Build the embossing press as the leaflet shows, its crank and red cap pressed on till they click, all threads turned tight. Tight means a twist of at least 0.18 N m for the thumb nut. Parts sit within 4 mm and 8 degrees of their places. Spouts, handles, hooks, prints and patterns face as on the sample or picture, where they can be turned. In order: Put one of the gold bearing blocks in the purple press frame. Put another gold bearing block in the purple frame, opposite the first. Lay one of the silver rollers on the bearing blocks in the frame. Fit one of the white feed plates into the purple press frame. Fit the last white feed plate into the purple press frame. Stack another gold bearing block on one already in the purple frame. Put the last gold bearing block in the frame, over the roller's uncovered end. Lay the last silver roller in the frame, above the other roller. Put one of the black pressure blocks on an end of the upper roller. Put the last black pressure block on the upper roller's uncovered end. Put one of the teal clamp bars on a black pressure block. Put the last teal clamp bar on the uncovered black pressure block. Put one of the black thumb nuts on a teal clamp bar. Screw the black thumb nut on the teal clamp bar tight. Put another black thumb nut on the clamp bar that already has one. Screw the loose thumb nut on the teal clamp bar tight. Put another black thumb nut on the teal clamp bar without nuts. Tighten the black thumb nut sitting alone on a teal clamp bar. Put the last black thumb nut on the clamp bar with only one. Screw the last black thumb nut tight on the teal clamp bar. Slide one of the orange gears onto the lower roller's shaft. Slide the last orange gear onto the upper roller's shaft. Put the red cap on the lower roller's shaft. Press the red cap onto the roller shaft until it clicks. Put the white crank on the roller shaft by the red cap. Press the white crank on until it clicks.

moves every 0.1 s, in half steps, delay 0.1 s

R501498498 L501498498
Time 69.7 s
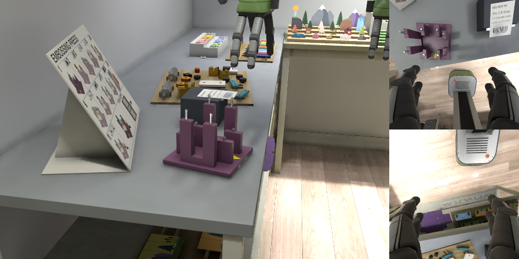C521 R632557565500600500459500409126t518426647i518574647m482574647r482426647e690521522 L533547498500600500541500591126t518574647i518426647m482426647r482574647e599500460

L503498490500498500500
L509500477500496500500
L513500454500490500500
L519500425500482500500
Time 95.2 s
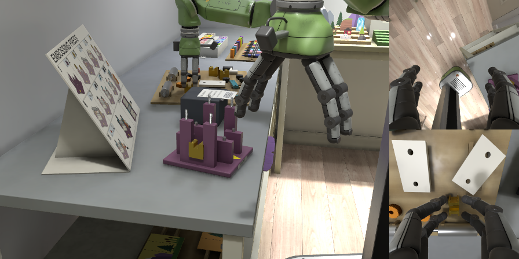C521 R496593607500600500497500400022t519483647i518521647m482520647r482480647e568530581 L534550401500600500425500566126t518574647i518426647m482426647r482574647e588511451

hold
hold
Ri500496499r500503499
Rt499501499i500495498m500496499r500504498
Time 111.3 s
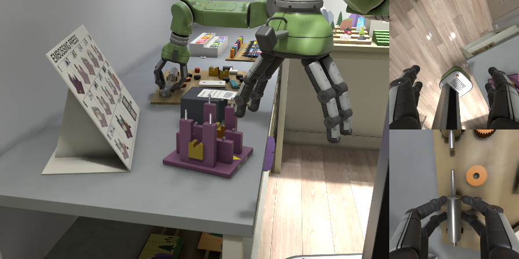C521 R477597612476597509597525495026t519480646i518522646m482519646r482480646e565528581 L534550401500600500425500566126t518574647i518426647m482426647r482574647e588511451

R502436492
R506416478t500524488i500461479m500461476
R516426451499504497500t500514494i500478488m500475486r500524487
R518436427499508495500i500478488m500475486
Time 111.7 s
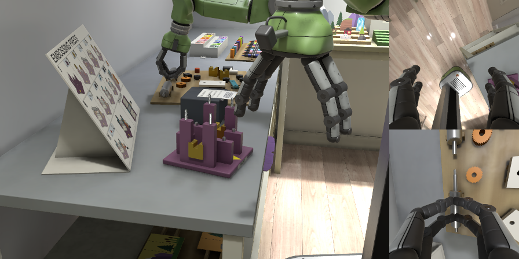C521 R479582607476597510597525494000t519494641i518504640m482506641r482496640e568526578 L535549401500600500425500566126t518574647i518426647m482426647r482574647e588511451

R517456433497506493500t500493506i500508507m500506506r500493507
R509480466t500495505i500506506m500504505r500495506
R503496490498500499500t500497504i500504505m500502504r500497504
Rt499502501i500499502m500498501r500502501
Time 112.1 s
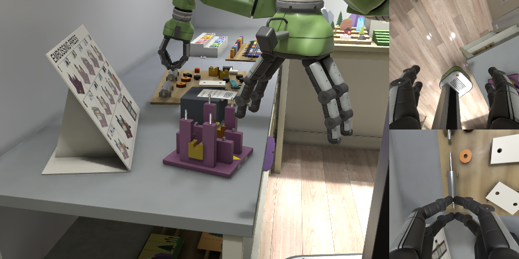C521 R481576598479597509597522491004t519489646i518509646m482509646r482492646e570526575 L534550401500600500425500566126t518574647i518426647m482426647r482574647e588511451

Rt499505500i500496500m500495500r500505500
Rt500505500i500495500m500495500r500504500
Rt500502499i500496498m500497498r500503498
R499504509500500496500t500498500i500501499m500501499r500499499
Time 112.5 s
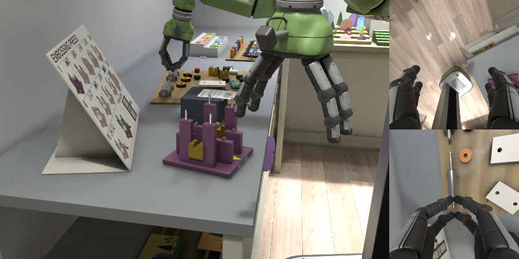C521 R481576598479597509597522491000t518493647i518507647m482507647r482494647e570526575 L534550401500600500425500566126t518574647i518426647m482426647r482574647e588511451

R494514522501498491500t500488500i500512500m500512500r500488500
R484528542499496483500t500480500i500521500m500520500r500479500
R476542563499496474500t500480500i500521500m500521500r500479500
R478538559499496474500r500485500
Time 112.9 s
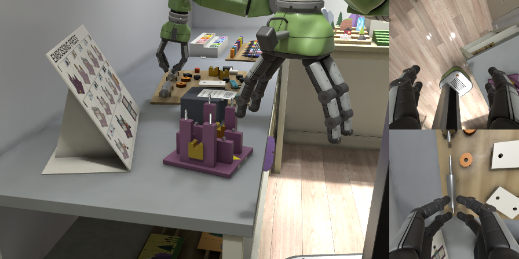C521 R479581604488599508599512493026t518478647i518520647m482520647r482481647e558521580 L535550401500600500425500566126t518574647i518426647m482426647r482574647e588511451

R486526543500496481500m500507500
R495512523501498491500t500499500i500503500r500497500
hold
hold
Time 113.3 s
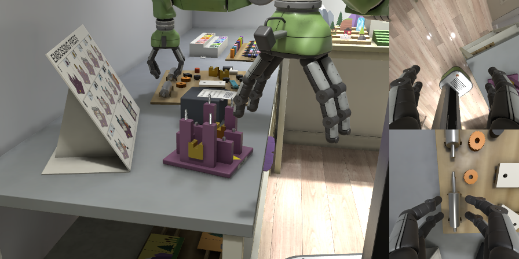C521 R476587612501600508600500495044t518470647i518530646m482530647r482470647e550516584 L534550401500600500425500566126t518574647i518426647m482426647r482574647e588511451

R503496499
hold
R500502500500500504500
R503504499501502510500
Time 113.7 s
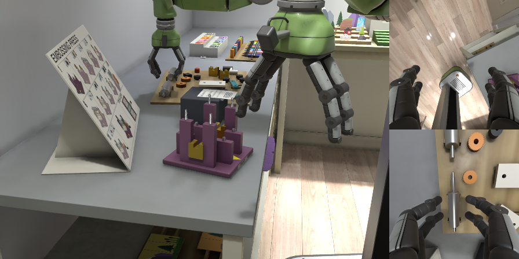C521 R476586612500600508600500495044t518470647i518530646m482530647r482470647e550516584 L535550401500600500425500566126t518574647i518426647m482426647r482574647e588511451

R507506500500502519500
R510510499502504527500
R510516499502504527500
R507522500502504524500
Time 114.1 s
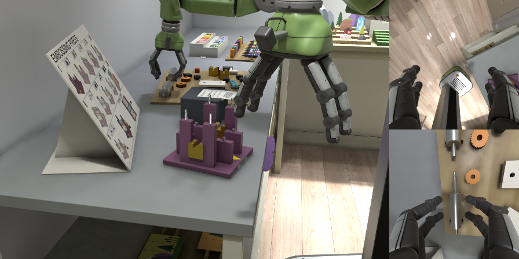C521 R477589612483598510598518492044t518470647i518530646m482530647r482470647e561524582 L535549401500600500425500566126t518574647i518426647m482426647r482574647e588511451

R504530500500502516500
R503534499500500507500
R500528500
R500518500
